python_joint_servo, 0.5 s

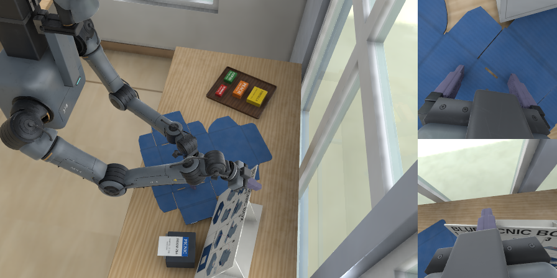R joints 45 3 -11 68 -11 -62 18, 803 -178 1075, 76 6 -64, 7 -100 0, 0. L joints 23 -8 -26 67 -11 -68 9, 580 -29 799, 33 -19 -92, -50 -87 0, 94. Torso joints 475. Base. Camera 682 -871 2324, -5 57 -82, 99 15 4
right.servo_j([0.792, 0.045, -0.184, 1.189, -0.185, -1.086, 0.306])
right.gripper.move(0.000)
left.servo_j([0.393, -0.137, -0.455, 1.169, -0.192, -1.185, 0.151])
left.gripper.move(0.094)
torso.move(0.475)
base.move(0.000, 0.000, 0.000)

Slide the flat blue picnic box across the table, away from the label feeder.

right.servo_j([0.777, 0.044, -0.181, 1.205, -0.192, -1.105, 0.307])
left.servo_j([0.385, -0.133, -0.460, 1.162, -0.186, -1.172, 0.154])
